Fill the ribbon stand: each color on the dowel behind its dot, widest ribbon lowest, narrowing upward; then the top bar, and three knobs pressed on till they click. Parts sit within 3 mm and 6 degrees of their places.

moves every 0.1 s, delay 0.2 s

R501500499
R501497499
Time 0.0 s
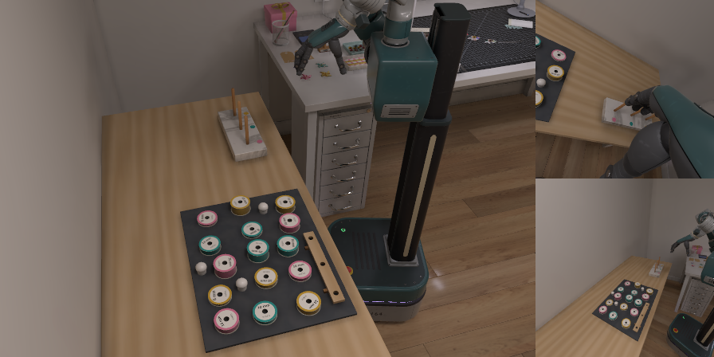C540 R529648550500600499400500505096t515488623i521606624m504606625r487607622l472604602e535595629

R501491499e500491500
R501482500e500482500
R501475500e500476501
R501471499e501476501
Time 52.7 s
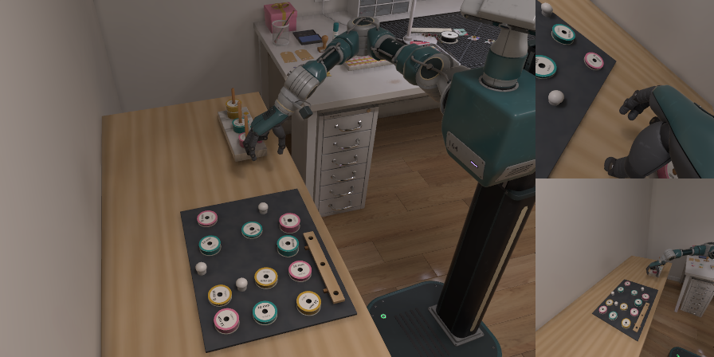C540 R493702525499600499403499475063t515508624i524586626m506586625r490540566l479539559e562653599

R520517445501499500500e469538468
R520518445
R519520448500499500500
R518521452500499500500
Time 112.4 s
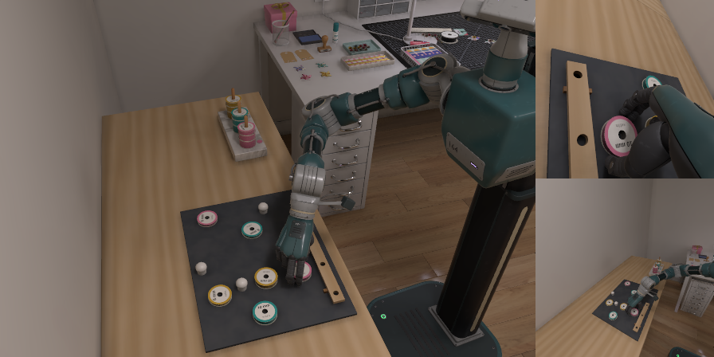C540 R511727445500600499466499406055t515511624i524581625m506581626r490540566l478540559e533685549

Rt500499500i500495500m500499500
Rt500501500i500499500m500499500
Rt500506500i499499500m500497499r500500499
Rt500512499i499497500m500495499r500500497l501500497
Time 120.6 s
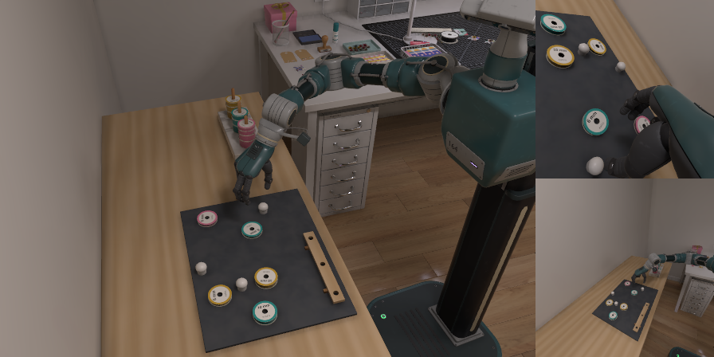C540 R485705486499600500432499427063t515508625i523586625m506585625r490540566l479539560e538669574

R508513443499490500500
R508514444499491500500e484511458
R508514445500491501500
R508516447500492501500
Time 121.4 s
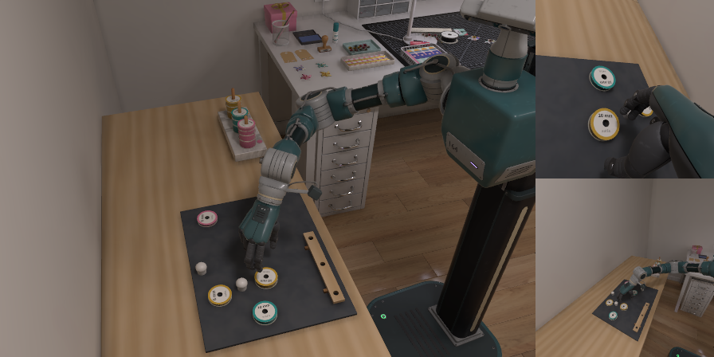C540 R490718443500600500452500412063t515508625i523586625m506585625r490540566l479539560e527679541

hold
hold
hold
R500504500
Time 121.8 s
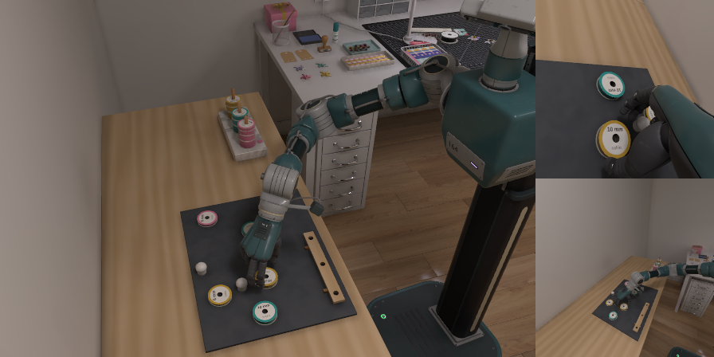C540 R491721440499600499453499412063t515508625i523586625m506585625r490540566l479539560e528680540

R500509501500499500500
R500513501
R501512500
hold
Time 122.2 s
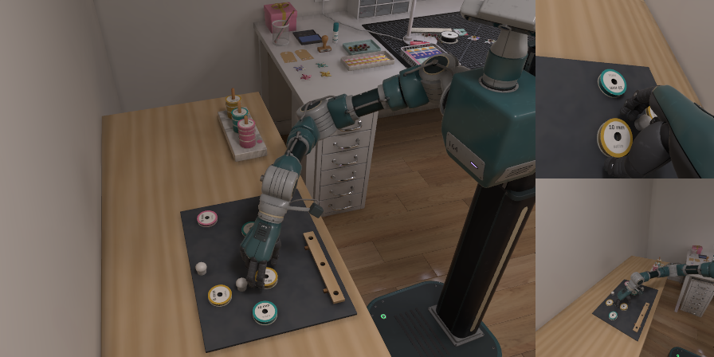C540 R490724441499600499453499412063t515508625i523586625m506585625r490540566l479539560e529681540

R502503499
hold
hold
hold
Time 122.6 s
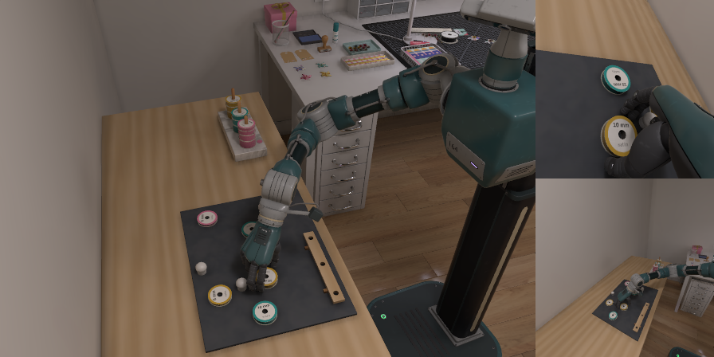C540 R490726441499600499453499412063t515508625i523586625m506585625r490540566l479539560e529682540

Rt500504500i500495500m500495500
hold
Rm500495500
Rt500503500i500495500m500495500
Rt500504500i500495500m500495500
Ri500495500m500495500
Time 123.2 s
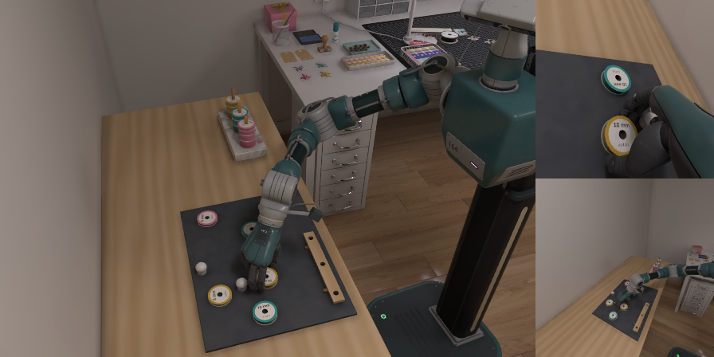C540 R490727441499600499453499412053t515512625i523580626m506580625r490540566l479539560e529682540

Rt500499500i501500500m501500500
Rt500505500i500499500m500499500r500500499
Rt500510499i500497499m500497499r500500497l500500498
Rt500511499i499495499m499495499l501500497
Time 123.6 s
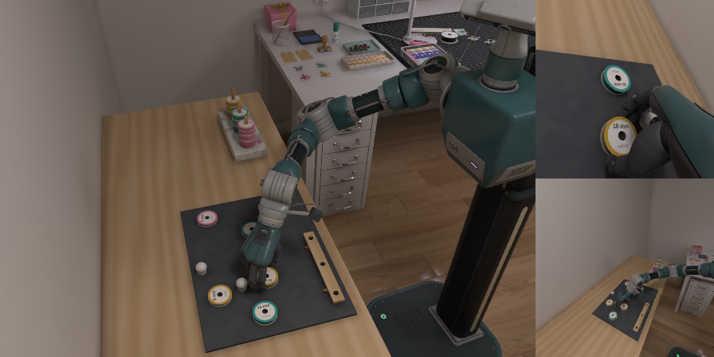C540 R490726441499600499453499412052t515511625i524578626m507578625r490540566l479539560e529682540

R501494501t501511499i499494499m500494499r500500497
R500485504i499493500m500493499r500500497l501501497
R499478513500501500500
R497475525m500494499r500500497l500500498
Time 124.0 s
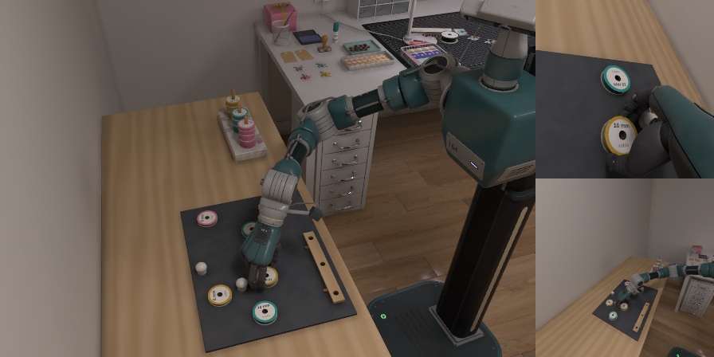C540 R490724441499600499453499412050t515513625i523577625m506578625r491540562l480539556e529681540

R495476537500503500500i500494499r499500497l500500498
R494479542500504500500
R494482543501504500500t500511499r500501497l500501498e506485535
R494484543501504500500
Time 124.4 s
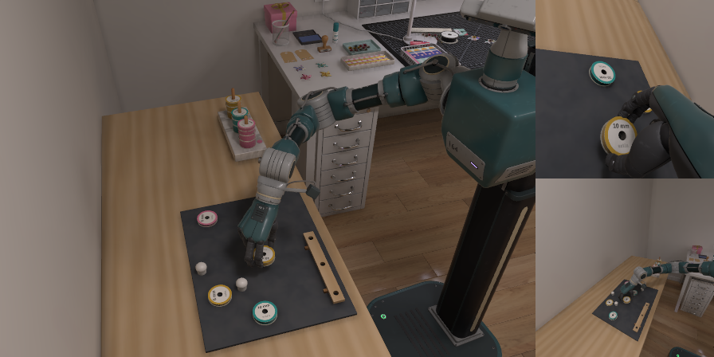C540 R488715454499600499450498413049t515512625i524576626m506577625r490540559l479539554e530677552

R493485543500505500500
R494487544500506500500r499501499l500501499
R494487544500506500500
R494487544501506500500
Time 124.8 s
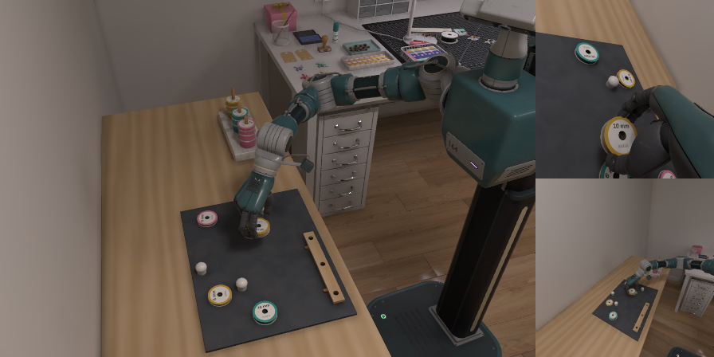C540 R485709472499600499444499417049t515512625i524576625m506577625r490541557l479540552e534672566

R494488544501506500500r500501499l500501499
R494488544500506500500
R494489545500507500500
R493489545500507500500
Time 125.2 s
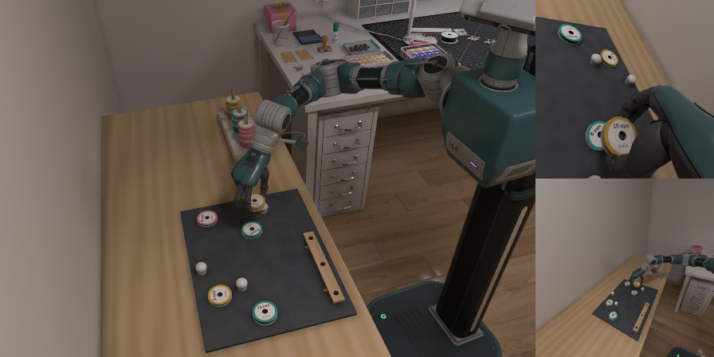C540 R482704492499600499437498423049t515512625i524576625m506577625r490542556l478542551e540667578

R494490544500507500500
R494490544501507500500
R494491545501508500500e520481522
R493490545500508500500
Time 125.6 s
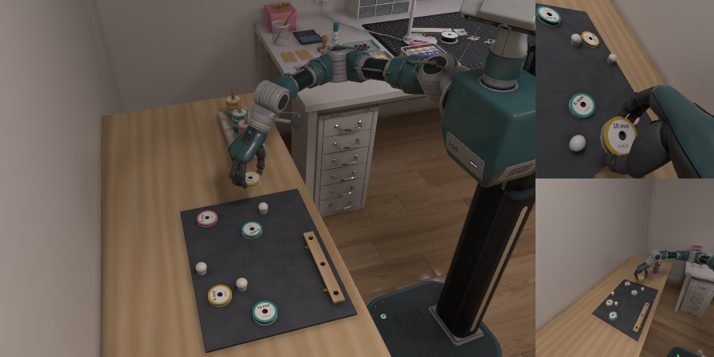C540 R479700510499600500429499429049t515512625i524576625m506577625r490542556l478542551e549661589

R494490545500508500500
R494491545500507500500
R494491545500508500500
R493491545500508500500
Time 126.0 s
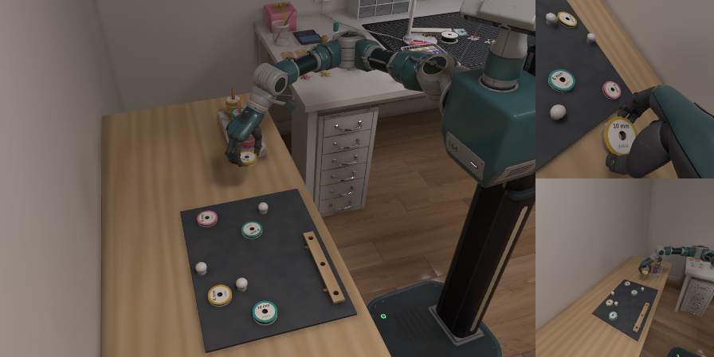C540 R477697526498600499423498436049t515512625i524576625m506577625r490542556l478542551e557654596

R494492545501508500500
R494493544501507500500
R494492544500507500500
R494492545500507500500
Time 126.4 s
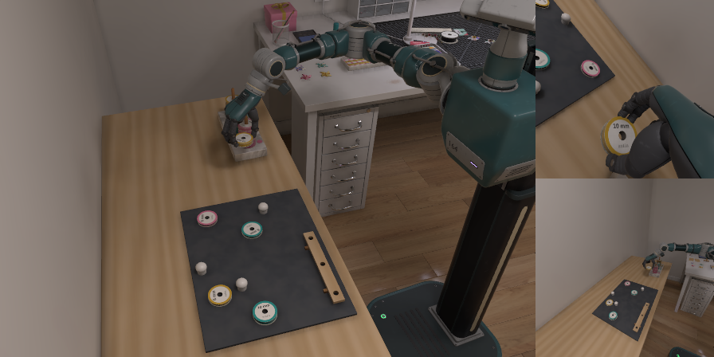C540 R474694545498600500416499445049t515512625i524576625m506577625r490542556l478542551e564648601

R494492546500508500500t502511499
R494493545500507500500
R493494545500507500500
R493494545501507500500
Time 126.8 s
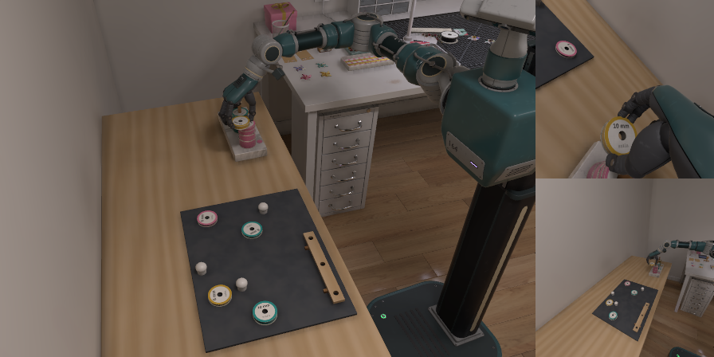C540 R471690563498600499411498454049t516512625i524576625m506577625r490542556l478542551e569644604

R494494545501507500500
R494494545500506500500
R494495545500506500500
R494496545500505501500
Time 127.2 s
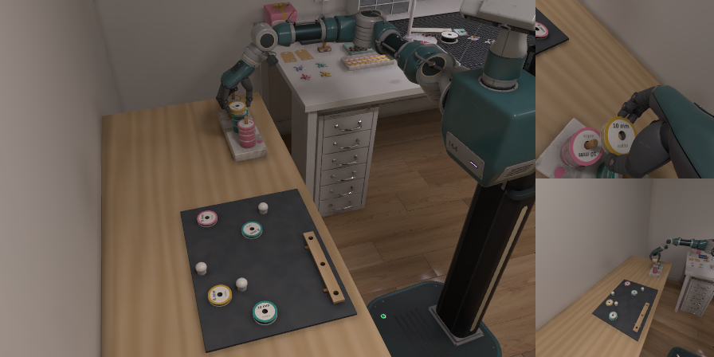C540 R468688582499600500407499462049t516512625i524576625m506577625r490542556l478542551e571643604

R494496545501505501500
R494497545501505500500
R493499545501504500500t500511499
R493502544500504500500
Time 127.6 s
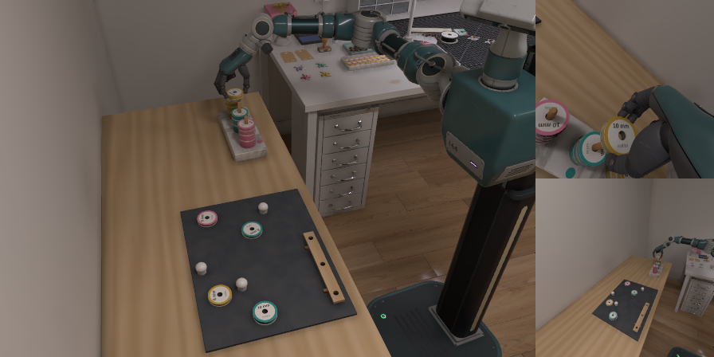C540 R464687603498600500405498470049t516512625i524576625m506577625r490542556l478542551e569644604

R495505537
R498507525
R500507513
hold
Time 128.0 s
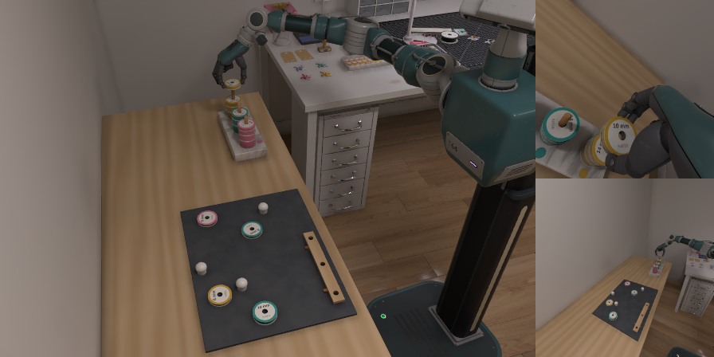C540 R462689616498600500404498473049t516512625i524576625m506577625r490542556l478542551e563648601

hold
hold
hold
R502501499
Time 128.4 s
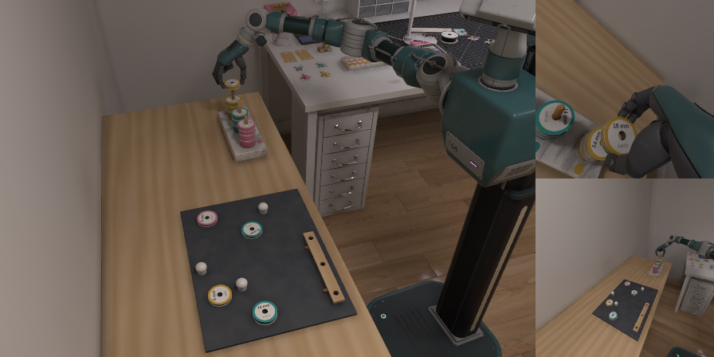C540 R462690617498600500404498472049t516512625i524576625m506577625r490542556l478542551e562648600

R503504499
R503508499
R502512499
R502519498
R502525499
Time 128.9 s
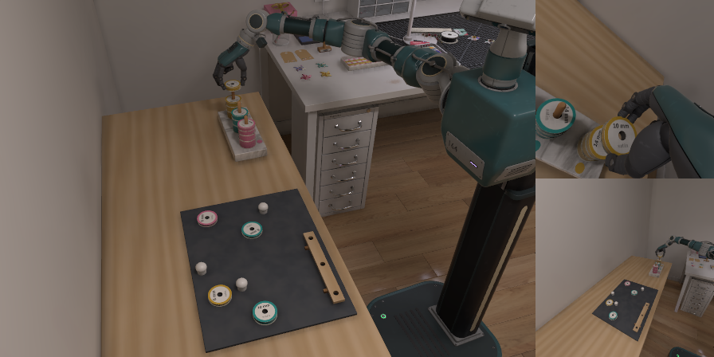C540 R462693617498600500404498473049t516512625i524576625m506577625r490542556l478542551e563649600

R502522499
R501515499
R502506499
hold
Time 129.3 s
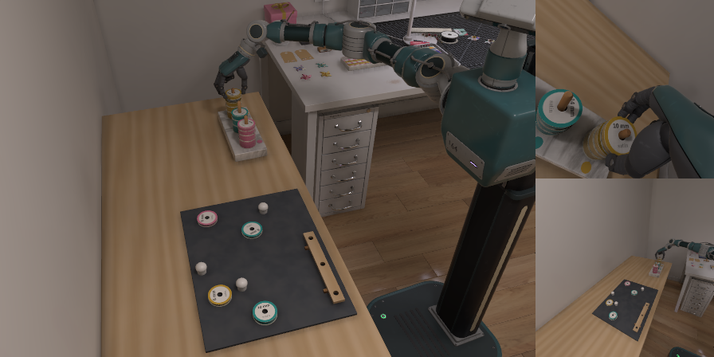C540 R462701617498600500404498472049t516512625i524576625m506577625r490542556l478542551e563651600

R502499499t499511498i500495499
hold
hold
hold
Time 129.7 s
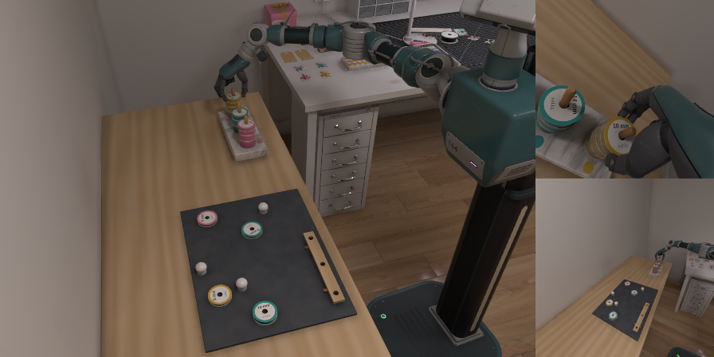C540 R462703617498600500404498473049t515512624i524576625m506577625r490542556l478542551e563651600

hold
Rt501506500i500498500m500497499
Rt501500500i499500500m500499500
Rt500499500i500501500m500501500
Rt500499500i500502500m500502500e496498499
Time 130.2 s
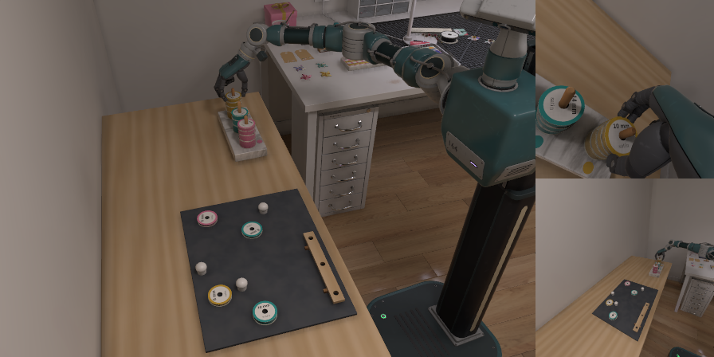C540 R462703617498600500404498473050t515512624i525576625m507577625r490542556l478542551e563651600

Rt500498500i500502500m500503500
R502496499t500497500i500503500m500503500
R502490498t500496500i500507500m500506500r500500503l501498502
R502482496t500498500r500499504l501498503
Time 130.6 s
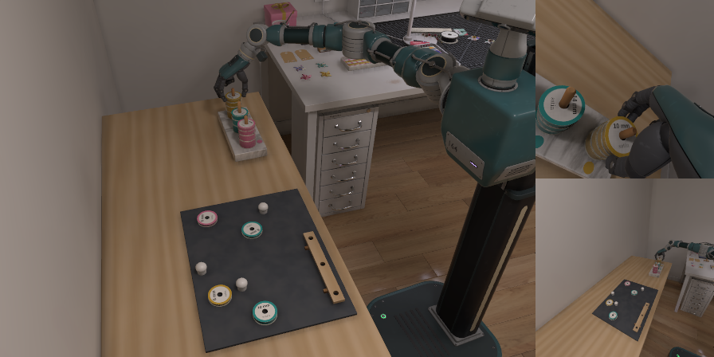C540 R462703617498600500404498473055t515510624i524579625m507580625r490542556l478542551e563650600

R504476482r500497504l501498506
R507476467t500501500r500499505
R509480452i499501500
R509485444r500500504l500500502
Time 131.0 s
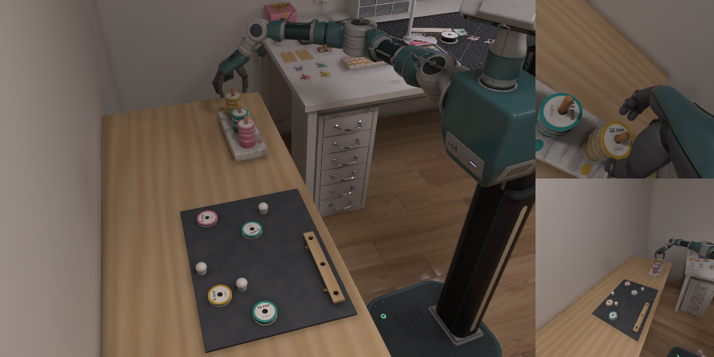C540 R462696613498600500404498473063t515507624i524585625m507585625r490540560l479539555e566646602

R509491440r500500502l500500502
R509494439r500500502
R510497439
R510499439r500500501l500500501
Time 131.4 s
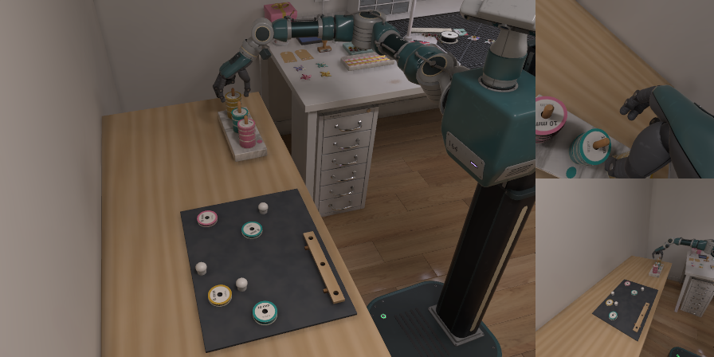C540 R466691591498600500404498472062t515508624i523586625m507585625r490540565l479539558e571643604

R510501439
R510502439
R510503439500500500500
R510503439
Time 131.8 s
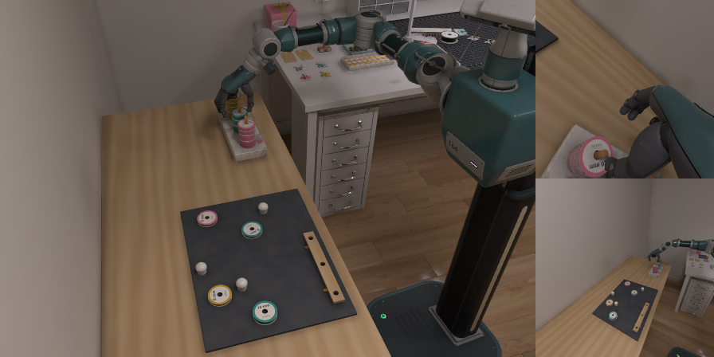C540 R469691567498600500404498472062t515508624i523586625m507585625r490541566l478539560e569644603

R510504439
R510504439
R509505439
R509506440
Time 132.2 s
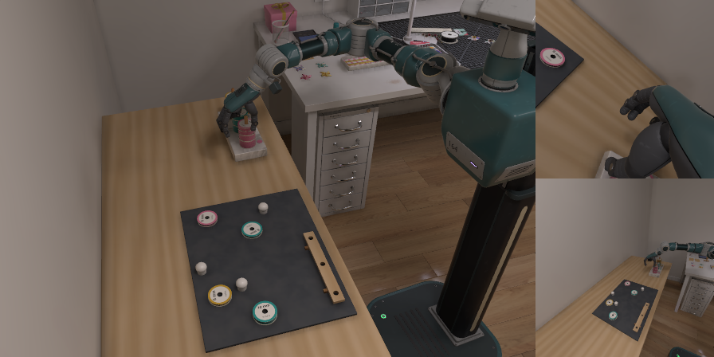C540 R473693543499600500404499472062t515508624i523586625m507585625r490541566l478539560e560651599

R510507440
R511507440
R510507439e471521469
R509508439e471519465
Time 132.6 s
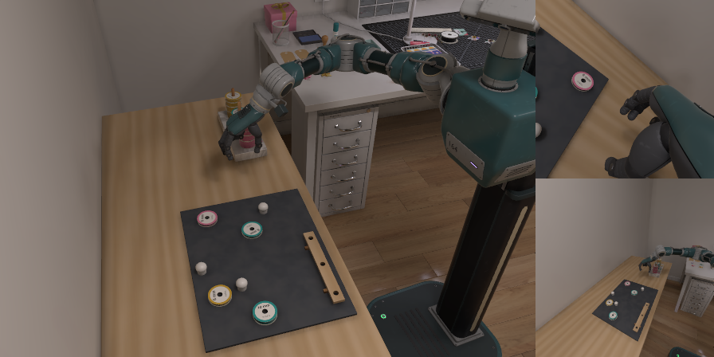C540 R476696519499600500404499472062t515508624i523586625m507585625r490541566l478539560e549661589

R510509439500499501500e472518462
R510509440
R510510440
R510510440
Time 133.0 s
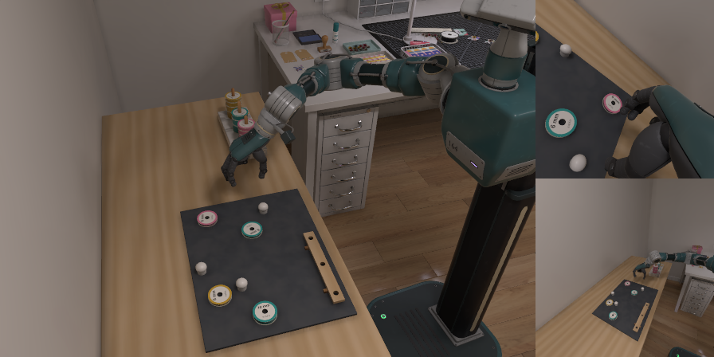C540 R479700494498600500404499471062t515508624i523586625m507585625r490541566l478539560e537668573

R510511440
R510511440
R510511441e487510449
R510511441499500500500e490508449
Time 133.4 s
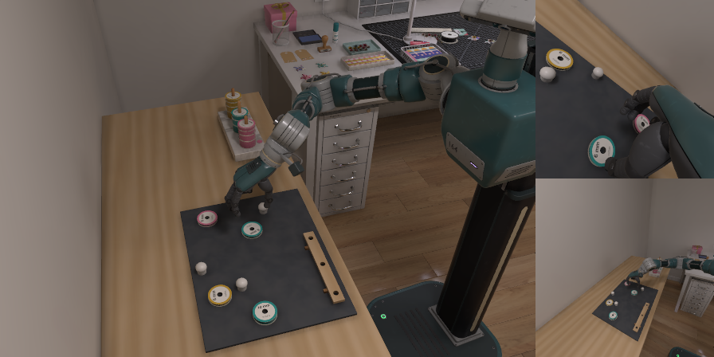C540 R483704471499600500404499471062t515508624i523586625m507585625r490541566l478539560e529675553

R510512441e493507448
R510514441e496508446
R510514441e499506446
R510516441
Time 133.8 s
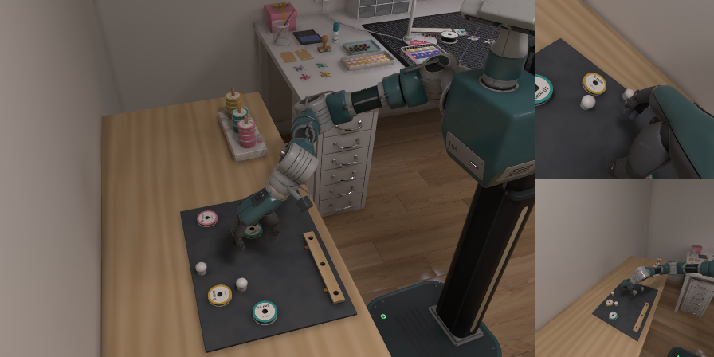C540 R486709447499600500404499471062t515508624i523586625m507585625r490541566l478539560e526678531

R510517443
R509519449
R507518464
R505517479
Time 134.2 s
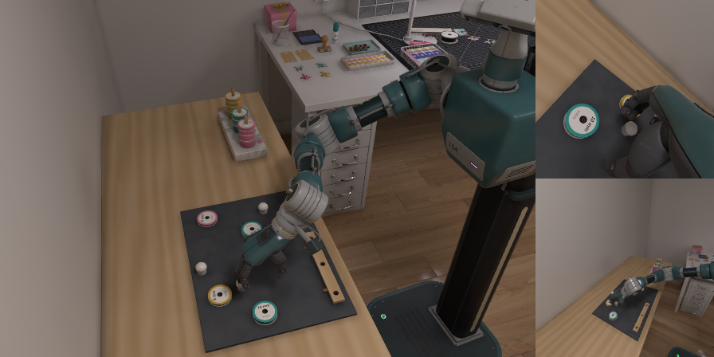C540 R489716424499600500404499471062t515508624i523586625m507585625r490541566l478539560e528680510

R502510492
R501504497500499500500
hold
hold
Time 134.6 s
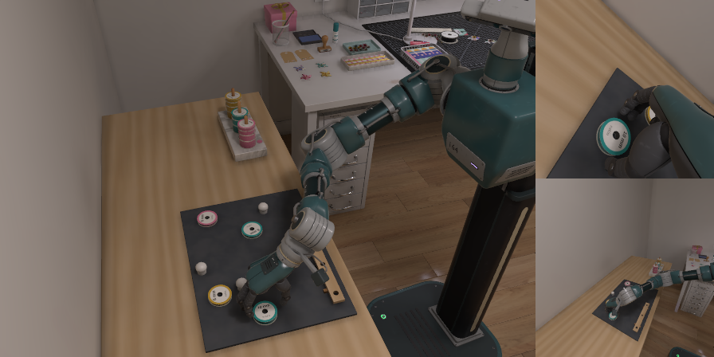C540 R490722416499600500404499471062t515508624i523586625m507585625r490541566l478539560e530682505

hold
hold
hold
R501499501
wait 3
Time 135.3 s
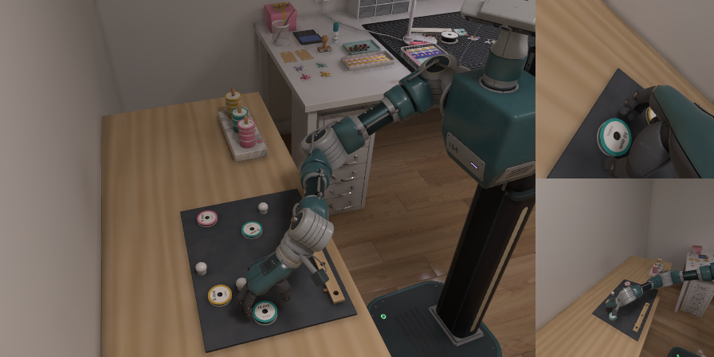C540 R490722416499600500405499470062t515508624i523586625m507585625r490541566l478539560e530682505

R499505499
R498509499
R499513499
R501512499
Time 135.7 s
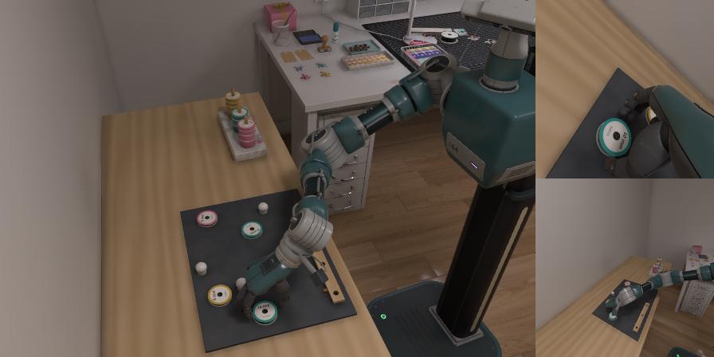C540 R490723416499600500405499470062t515508624i523586625m507585625r490541566l478539560e531682505

R501508499
R501503500
hold
hold
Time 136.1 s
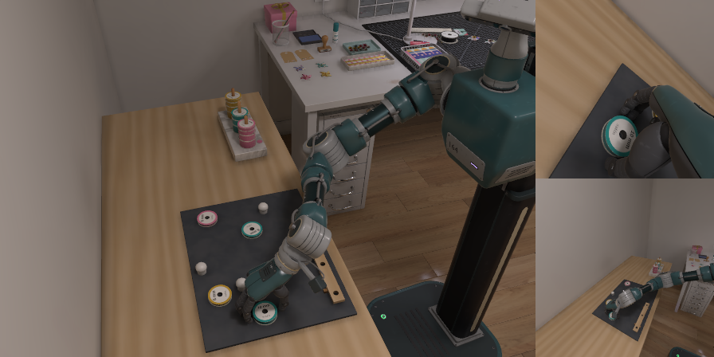C540 R489727416499600500405499470062t515508624i523586625m507585625r490541566l478539560e531684505

Rt500506500i500495500m500495500
hold
Ri500495500m500495500
Rt500504500i500495500m500495500
Rt500504500i500495500m500495500
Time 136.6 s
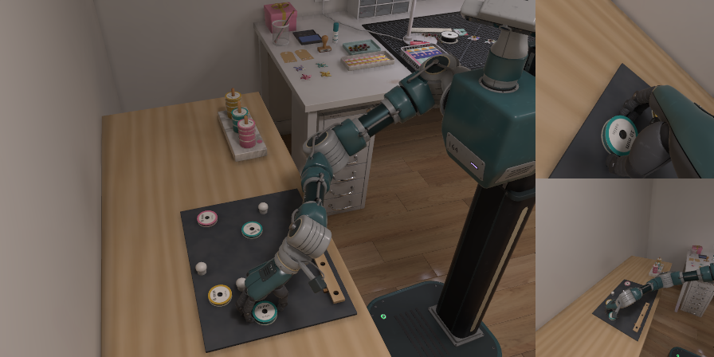C540 R489727416499600500405499470053t515513624i523581625m507581625r490541566l478539560e531684505

Rt500499500i500499500m499500500
Rt501504500i500499500m500499499
Rt501510500i500498500m500497499r500500497l501500498
Rt501512499i500496500m500495499
Ri500495499m500494499r500500497l501500497
R501496501i499494499r500500497l501500497
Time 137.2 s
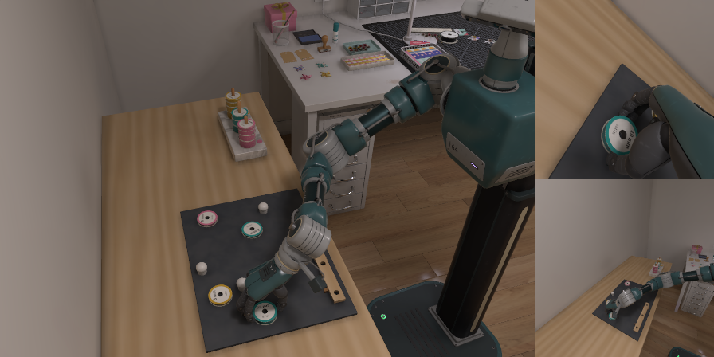C540 R490727416499600500405499470050t515515624i524579626m506580625r490541563l479539558e531684505

R500489503m500493499e496493503
R499483512m500494499r500500497l500500498e493492511
R498481525500501500500t500511499i500495500r500500497l500500498e491494523
R497482536500501500500e492497534
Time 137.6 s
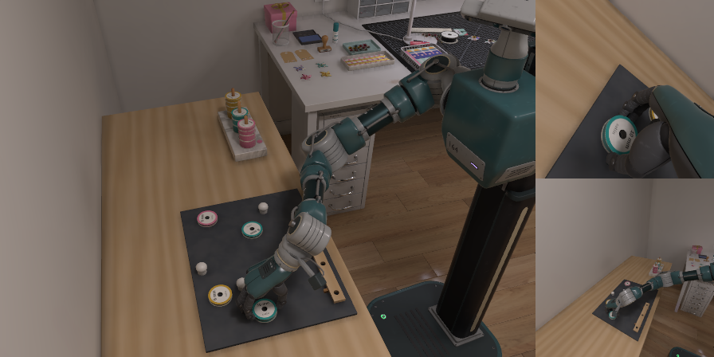C540 R489723419499600500405499470050t515514624i523579625m506579625r490540560l479539555e530682507

R496483541r500501497l500501498e493497539
R496485542e495497540
R496487543e497497540
R496487543r499501499l500501499e499496541
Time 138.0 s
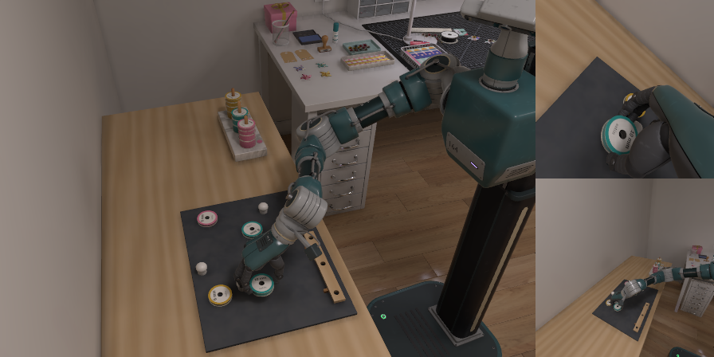C540 R487717433499600499404498471050t515514624i524578626m506579625r490541557l479540553e527681522

R496488543e500494540
R496489543
R495488543t501511499r500501499l500501499
R495489543
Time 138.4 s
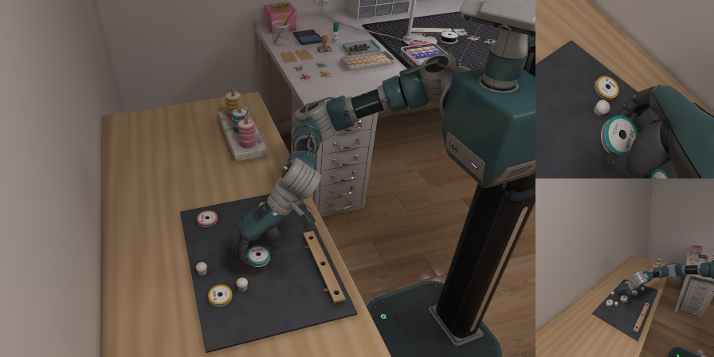C540 R485711453499600499404499471050t515514624i524578626m506579625r490542557l478541552e527679538

R495489543
R496489543
R496489543e511488539
R496490543e512486539
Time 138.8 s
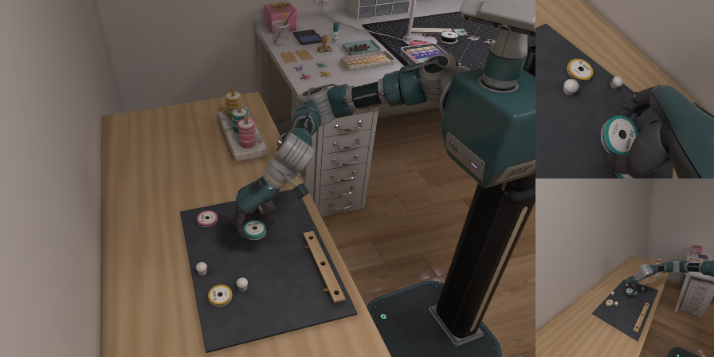C540 R483707468499600499404499471050t515514624i524578626m506579625r490542556l478542551e530676554

R496490543
R496490544
R496490543
R496491543500501500500
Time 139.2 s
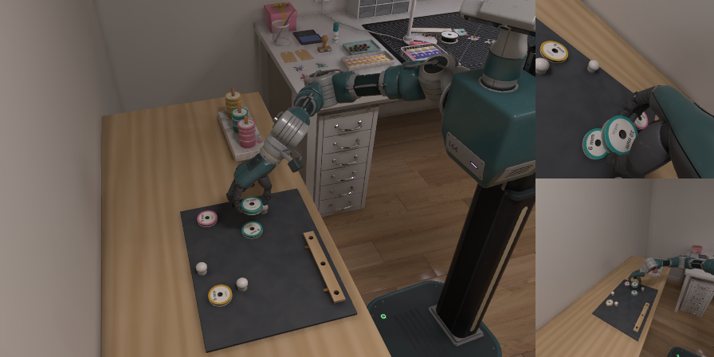C540 R481704486499600499404499471050t515514624i524578626m506579625r490542556l478542551e535671569

R496491543
R496491544
R495490544
R496492544501500500500
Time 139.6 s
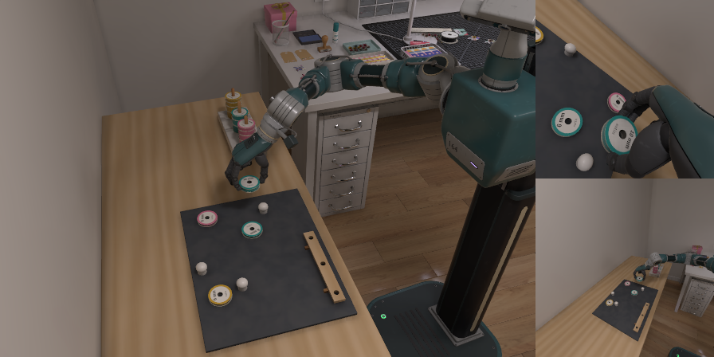C540 R479700506499600499404498472050t515514624i524578626m506579625r490542556l478542551e543665582

R496491543
R496492543
R496491543
R496492544
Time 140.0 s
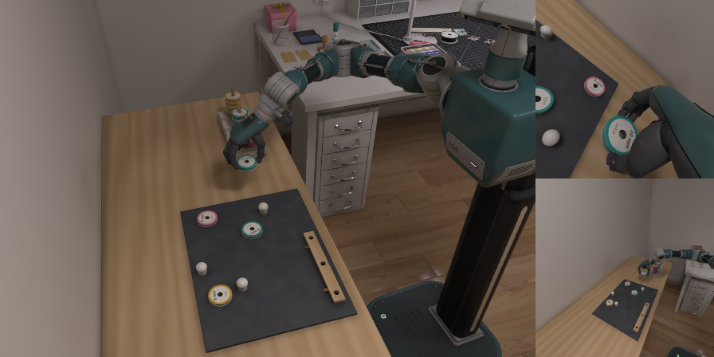C540 R477697521498600500404499472050t515514624i524578626m506579625r490542556l478542551e553658593

R496492544
R496492544
R496492544
R496492543
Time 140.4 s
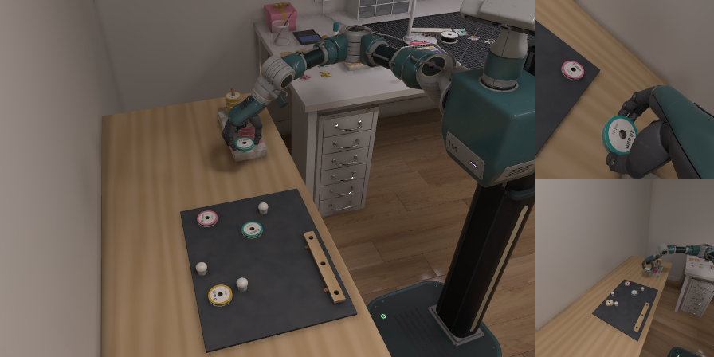C540 R475693541498600500404498472050t515514624i524578626m506579625r490542556l478542551e562650600

R496493543
R496493543
R496493544
R496494544
